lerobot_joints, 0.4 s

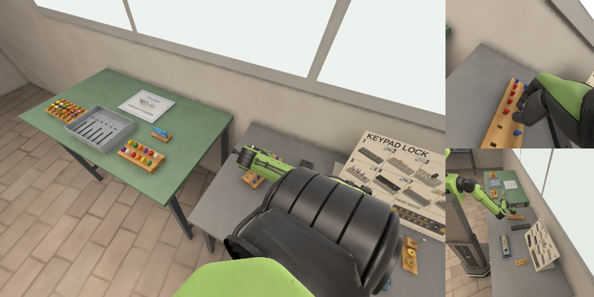R joints -17 42 99 -89 104, 311 -503 66, -1 -7 -100, -7 -99 7, 4, tips 16 33 124, 16 60 126, 6 44 74, -10 40 66. Torso joints 883. Base. Head -46 52. Camera 108 -55 782, 43 -45 -78, -72 -70 0
{"j1.pos": -16.5, "j2.pos": 41.6, "j3.pos": 99.1, "j4.pos": -89.4, "j5.pos": 104.1, "grip.pos": 4, "thumb_x.pos": 15.5, "thumb_y.pos": 33.0, "thumb_z.pos": 124.5, "index_x.pos": 15.9, "index_y.pos": 60.5, "index_z.pos": 125.6, "middle_x.pos": 6.2, "middle_y.pos": 44.0, "middle_z.pos": 74.3, "ring_x.pos": -9.9, "ring_y.pos": 40.3, "ring_z.pos": 66.0, "t1.pos": 883.4, "forward.pos": 0.0, "left.pos": 0.0, "turn_left.pos": 0.0, "pan.pos": -45.8, "tilt.pos": 51.6}

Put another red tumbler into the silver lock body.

{"j1.pos": -16.7, "j2.pos": 41.7, "j3.pos": 99.3, "j4.pos": -89.4, "j5.pos": 104.2, "grip.pos": 4, "thumb_x.pos": 15.4, "thumb_y.pos": 33.2, "thumb_z.pos": 124.4, "index_x.pos": 15.9, "index_y.pos": 60.7, "index_z.pos": 125.6, "middle_x.pos": 6.1, "middle_y.pos": 44.0, "middle_z.pos": 74.3, "ring_x.pos": -9.9, "ring_y.pos": 40.4, "ring_z.pos": 65.4, "t1.pos": 883.4, "forward.pos": 17.3, "left.pos": 0.1, "turn_left.pos": 0.5, "pan.pos": -45.7, "tilt.pos": 51.5}
